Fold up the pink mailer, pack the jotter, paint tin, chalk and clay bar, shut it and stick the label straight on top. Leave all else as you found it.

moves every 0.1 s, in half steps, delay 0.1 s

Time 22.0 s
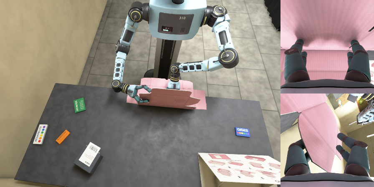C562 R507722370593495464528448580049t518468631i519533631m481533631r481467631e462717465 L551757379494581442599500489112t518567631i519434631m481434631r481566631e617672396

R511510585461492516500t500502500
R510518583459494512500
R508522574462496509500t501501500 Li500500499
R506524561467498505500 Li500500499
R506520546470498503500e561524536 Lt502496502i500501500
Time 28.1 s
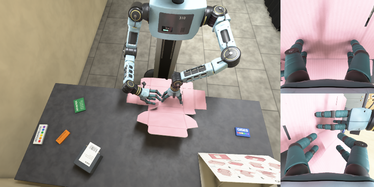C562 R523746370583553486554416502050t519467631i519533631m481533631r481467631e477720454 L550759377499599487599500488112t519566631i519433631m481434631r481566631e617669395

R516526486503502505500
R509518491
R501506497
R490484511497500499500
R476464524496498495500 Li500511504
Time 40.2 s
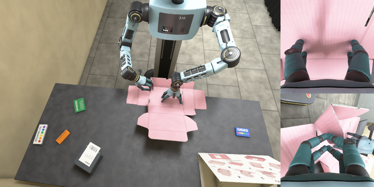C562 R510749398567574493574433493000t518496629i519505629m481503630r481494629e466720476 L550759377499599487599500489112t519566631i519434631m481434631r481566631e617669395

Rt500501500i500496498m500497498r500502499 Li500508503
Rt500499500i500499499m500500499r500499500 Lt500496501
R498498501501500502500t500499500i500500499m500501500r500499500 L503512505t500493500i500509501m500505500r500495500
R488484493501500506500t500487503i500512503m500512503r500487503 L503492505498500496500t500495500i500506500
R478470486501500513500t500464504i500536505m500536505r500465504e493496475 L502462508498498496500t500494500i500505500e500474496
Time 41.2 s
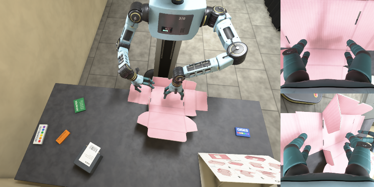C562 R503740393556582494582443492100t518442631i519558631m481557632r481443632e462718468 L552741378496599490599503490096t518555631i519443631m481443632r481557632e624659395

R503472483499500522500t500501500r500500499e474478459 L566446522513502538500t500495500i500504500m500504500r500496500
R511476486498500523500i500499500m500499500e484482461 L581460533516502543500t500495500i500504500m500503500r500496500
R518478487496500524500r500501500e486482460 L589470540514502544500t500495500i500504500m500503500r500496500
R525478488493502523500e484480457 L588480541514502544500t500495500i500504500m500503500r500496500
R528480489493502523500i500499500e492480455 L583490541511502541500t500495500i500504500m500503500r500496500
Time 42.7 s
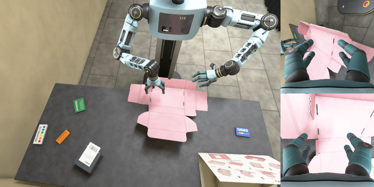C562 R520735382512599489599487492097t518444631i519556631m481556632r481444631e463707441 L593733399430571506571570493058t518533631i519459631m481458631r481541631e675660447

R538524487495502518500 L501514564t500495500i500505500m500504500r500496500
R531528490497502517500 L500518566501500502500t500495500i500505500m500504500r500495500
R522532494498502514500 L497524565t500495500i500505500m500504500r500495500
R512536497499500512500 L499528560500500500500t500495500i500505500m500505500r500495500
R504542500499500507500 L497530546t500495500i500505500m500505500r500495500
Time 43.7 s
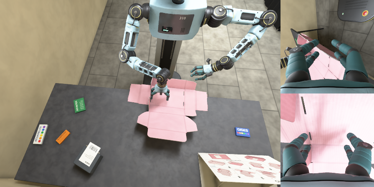C562 R527752379497599487600502490097t518444631i519556631m481556632r481444631e473709437 L593743417429570507570571493029t518517631i519472631m481470632r481527632e677659456

R499540503 L482538504499500494500t500495500i500506500m500506500r500494500
R499534503 L479538503499500494500t500495500i500506500m500506500r500494500
R499526503 L479540503499500494500t500495500i500506500m500506500r500494500
R498522501 L480538500499500494500t500495500i500506500m500506500r500494500
L492522479t500495500i500506500m500506500r500494500
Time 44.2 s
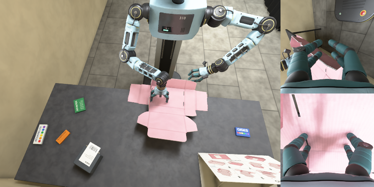C562 R528759379498599487600501491097t518444631i519556631m481556632r481444631e473710439 L589752418432573507573568493012t518509631i519481631m481479632r481519632e675662448

L505500454t500495500i500506500m500506500r500494500
L507482435t500497500i500506500m500506500r500494500
L502472428i500506500m500506500r500494500
Rt500501501i500500501 L492470431i500506500m500507500r500494500
L484470432i500506500m500507500r500494500
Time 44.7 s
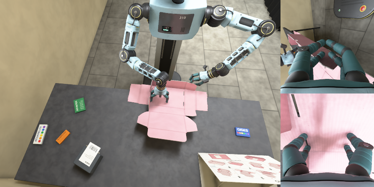C562 R528759379499599487600500490097t518443631i519556631m481556632r481444631e473710439 L589751408433574507574567493000t518504631i519489632m481487632r481510632e674664442

L467472438i500506499m500506499r500495499
L451476443t500494497i500510496m500509496r500491496e478504444
L440488453t500496498i500506497m500504498r500495497
Ri500500501 L440502462i500506497
L441516473r500494497
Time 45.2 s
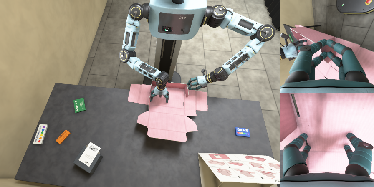C562 R528759379498599487600500490097t518443631i519556631m481556632r481444631e473710438 L581746396433574506574567493000t518505631i519492632m481494630r481507631e670665432

Rt501502501 L440524480i500504498r500494498
Rt501503501 L431528486r500494498
Ri500504501 L430526491t500495498i500502500m500500499
Rt500504500i500507500 L430524497t500495498i500501500m500499500
Ri500510499 L435524504t500496498i500500501
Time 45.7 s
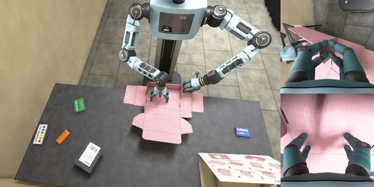C562 R527759379500599487600499490088t519444631i519548632m481556632r481444631e472710439 L569749393433574507574567493000t518507632i519497629m481497628r481508632e662668421

Ri500513499 L443522509i500499500r500494497e465508459
Ri500515498 L451518514
Ri500516498 L460516519t500495498i500497501
Ri500517497 L469516519
Ri500517497 L480512514i500497501
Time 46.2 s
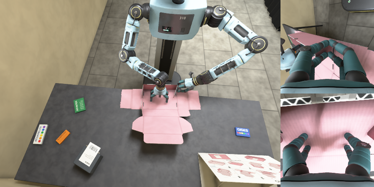C562 R527759379500599487600499491091t519444631i519551632m481556632r481444631e472711439 L561753396433574506573568492000t518508632i519496628m481495629r481508631e658670416

Rt500502501i500512497 L495504504
L517490485t500487493i500516491m500515492r500480489
Ri500502499 L539480466t500476484i500532477m500530478r500465474
Ri500499500 L565472465t500469476i500540463m500539464r500457459
Rt501502502i500496501 L578472472m500538465r500458460
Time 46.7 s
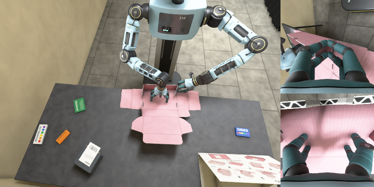C562 R527759379496599487600502490107t518444631i519566629m481556632r481444631e474710438 L564752394433574506574567493000t518505630i519495628m481497628r481506631e658669416

Ri500494502 L563480488i500539464r500458460
Ri500492503 Lt500470477i500539465m500537466
Rt501503501i500493503m500499500r500502500
Rt501507501i500485504m500492501r500509501 Lt500469477i500540465r500457460
Rt500513502i500476505m500483502r500518502
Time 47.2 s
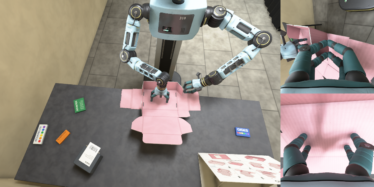C562 R528759379497599487600502491107t518442631i519565629m481554632r481447631e474710438 L573749391433574506574567493000t518504630i519496628m481497628r481506631e664668424

Rt500517502i500469505m500477501r500523501 Lt500474482i500535472m500532473r500462468
Rt500515502i500473505m500486501r500513501 Lt500479487i500528480m500525481r500469477
Rt501510501i500479503m500498500r500500501 Lt500485492i500520488m500518489r500477485
Rt501505501i500484502m500508500r500491500 L496502497t500491496i500511494m500509495r500486492
Rt501504501i500488502m500511500r500489500 Lt500498499i500501499m500499499r500496497
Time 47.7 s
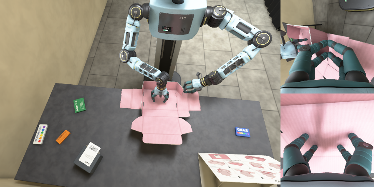C562 R528759379498599487600501491098t518446631i519560630m481538633r481462633e473710438 L573749391433574506574567493000t518505630i519495629m481496628r481506631e664668424

Rt501503501i500490502m500510499r500490499 Lt500500499i500499500m500497500r500499498
Rt500502501i500492502m500508499r500492499 Li500499500m500497500r500499499
Ri500493502m500506499r500494499 Lm500499500
Rt500501500m500505499r500495499
Ri500494501r500496499 Lt500502501i500496502m500495502r500502502
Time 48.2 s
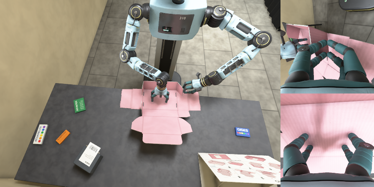C562 R528759379497599487600501491098t518445631i519559630m481551632r481449632e473710438 L573749391433574506574567493000t518507630i519493629m481492629r481507630e664668423

R495510503t501500500m500503499 Lm500496502
R495494503i500495502r500498500 Lr500500501
R486482498 Lt500500501i500500501m500499501r500498500
R468476488497498499500i500495502m500501500r500499500 L498500501t500499500i500502500m500501501
R452478478497496499500t500499500i500499500m500503500r500498499 Lt500498500r500498500
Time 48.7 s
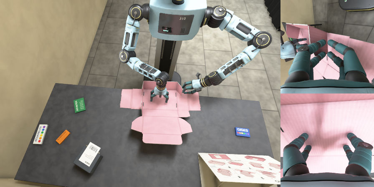C562 R526757378497599487600501491094t519445631i519556631m481554631r481446632e472710438 L573749391433574506574567493002t518508631i519490631m481489631r481507631e664668423

R438490472498494501500 Lt500495497i500508496m500507497r500491496
R443502474498494501500t500499500 Lt500482489i500526483m500526484r500473482
R458512482r500499500 Lt500473480i500538467m500538468r500461465
R479518492 Lt500479486i500532476m500532476r500468474
R492520497500498500500 Lt500485491i500523484m500524484r500476482
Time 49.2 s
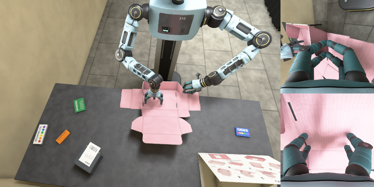C562 R516757374498599486600501494096t519444631i519556631m481556631r481444631e467708438 L573749391433574506574567493000t518504628i519494629m481493629r481502629e664668423

R499518503 L502498504t500492495i500515491m500515491r500485490
R505512506500500500500 L506498504500502500500t500504502i500496502m500497502r500505502
R514510511500502500500 L515500504t500504502i500495502m500497502r500505502
R523508516501504502500 L524500504500504500500t500504502m500497502r500505502
R532508520499506503500 L532500507500506500500t500501501i500499501m500500501r500502501
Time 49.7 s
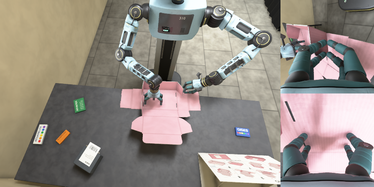C562 R517759374499599486600500494096t519443631i519555631m481556631r481444631e467708439 L575749391433574507574567492000t518507630i519491630m481490631r481506631e665668424

R538508524499506503500 L539500508500506500500t500499501m500501501r500500501
R541508525499506503500i500502501 L539500508500506500500t500502500i500497500m500498500r500502500
R538508524500506504500i500503501 L539500508500506500500t500489494i500516491m500518490r500482490
R534508521500506504500 L534500506500506500500t500477485i500533476m500534475r500465474
R526510517i500504500 L525500506t500471478i500541464m500541462r500459461
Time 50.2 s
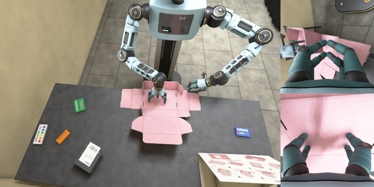C562 R524759378498599486599500489095t519444631i519554631m481556631r481444631e470710439 L583749392434574510573567489000t518505629i519494628m481493629r481504629e668667429

R518512514 L515500504500504500500t500478484i500533474m500534472r500466470
R509518509i500504500 Lt500484490i500525482m500527480r500473479
Ri500504500 L503500501t500491494i500517489m500519488r500481487
R503520505500500504500 Lt500497498i500508495m500510494r500490493
Lt500503501i500498500m500500499r500500499
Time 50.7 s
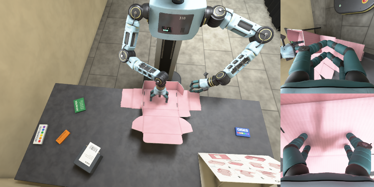C562 R527759379499599486599500488096t519443631i519555631m481556631r481444631e472711439 L585749393434574511573567488000t518505628i519495628m481493629r481504629e669667431

Ri500504499 Lt500504501i500495501m500497500r500502500
Ri500505499 Lt500503501r500502500
Rt500502501 Lt500496498i500506497m500507496r500493496
Lt500482490i500526484m500526483r500475482
Lt500473481i500538469m500537468r500464467
Ri500506500 Lt500477484i500532474m500533472r500467471
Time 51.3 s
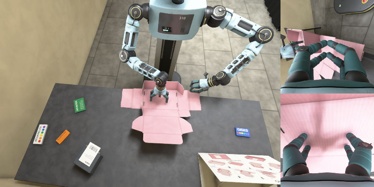C562 R527759379498599487599500488096t518443631i519555631m481556631r481444631e473711439 L585749393434574511573567488000t518505627i519496626m481494627r481503627e669667431

Rt500503501 Lt500483490i500525482m500526481r500474480
Lt500489494i500517489m500518488r500482487
Ri500506499 Lt500495497i500508495m500509494r500490494
Rt500503500i500506499 Lt500501501i500499501m500500499r500500499
Lt500505502i500493502m500495502r500505502
Ri500506499 Li500494502r500505502
Lt500502501i500498501m500499501r500501501
Lt500486493i500520489m500520489r500480488
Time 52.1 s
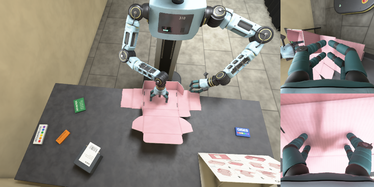C562 R527759379499599487599500488096t518444631i519556631m481556631r481444631e473711439 L585749393434574511573567488004t518510629i519490628m481489628r481508628e669667431

Lt500474483i500535473m500535473r500465471
Rt501503501 Lt501474481i500535469m500536468r500465467
Lt501481488i500527479m500528478r500472477
Lt500487492i500519486m500521485r500479485
Rt500502502 Lt500493496i500511493m500513492r500487492
Lt500499500i500502499m500504498r500496498
Lt500506502i500493503m500495502r500505502
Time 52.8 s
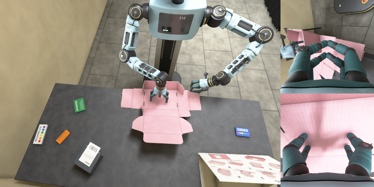C562 R527759379498599487599500488097t519444631i519557631m481556631r481444631e473711439 L585749393434574511573567488000t518506627i519495626m481493627r481504626e669667431

Lt500506502i500492503r500505502
Lt500503501i500496501m500498501r500502501
Lt500487493i500518489m500519489r500481488
Rt501503500i500504500 Lt500474483i500535473m500535473r500466472
R500512504 Lt500474481i500535469m500536468r500465467
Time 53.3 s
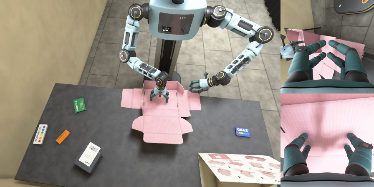C562 R527759379498599487599501488097t518444632i519557631m481556631r481444631e473711439 L585749393434574511573567488000t519506627i519495625m481493626r481504626e669667431

R500500504 Lt500482488i500526480m500529477r500472477
R503492516499498503500 Lt500487493i500519488m500521485r500479485
R506488532499492503500i500502500 Lt500493497i500511494m500513492r500487492
R508486549498490501500t500500499 Lt500499501i500502500m500505498r500496498
R506492559498492501500t499498500i500497500 Lt500506503i500493504m500496503r500504503
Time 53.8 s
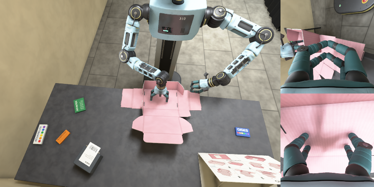C562 R528758382497599487600502491098t519446632i519560631m481556631r481444631e472711440 L586749393434574511573567488000t519506627i519495625m481493626r481503626e669667431

R506496559t499498500i500496500 Lt500506503i500492504m500495503r500505503
R506502555500498500500
R507502548 Lt500488494i500516491m500518490r500483490
R511502541500504500500i500499500 Lt500474483i500534474m500535473r500466473
R514500535500506500500 Lt500472480i500538467m500537467r500464466
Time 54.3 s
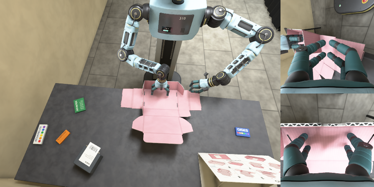C562 R530757393497599486600502493096t518444631i519556631m481556631r481444631e469714445 L586749393434574511573567488000t519506627i519495626m481493627r481504627e669667431

R517500532500508500500 Lt500479485i500530475m500532472r500469472
R515500528 Lt500484490i500523483m500525481r500476480
R514500525502506499500 Lt500490494i500515490m500518488r500483488
R510500517 Lt500496498i500507496m500509494r500491494
R506500513 Lt500502501i500498501m500501500r500499500
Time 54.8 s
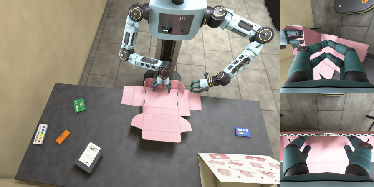C562 R533757399497599486599502489096t518444631i519556631m481556631r481444631e471715447 L586749393434574511573567488000t518506627i519496625m481493626r481503626e669667431

Lt500506503i500491504m500495503r500506503
Lr500505503
R495498485 Lt500496499i500505498m500506497r500494497
R492496455 Lt500481489i500527483m500526482r500474482
R487492429 Lt500471479i500539467m500538466r500462465
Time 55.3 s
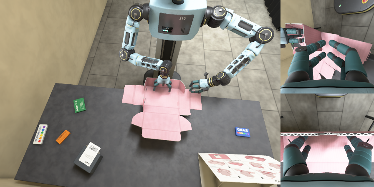C562 R534757399497599487599502488096t518444631i519556631m481556631r481444631e472715446 L586749393434574511573567488000t518508628i519493627m481492627r481505627e669667431

R482492414 Lt500478485i500531475m500533473r500468472
R474492413 Lt500484490i500523483m500525481r500475480
R465492417 Lt500490495i500515490m500518489r500483488
R455496437 Lt500496498i500507496m500509495r500491495
R447502467 Lt500502501i500498501m500501500r500499500
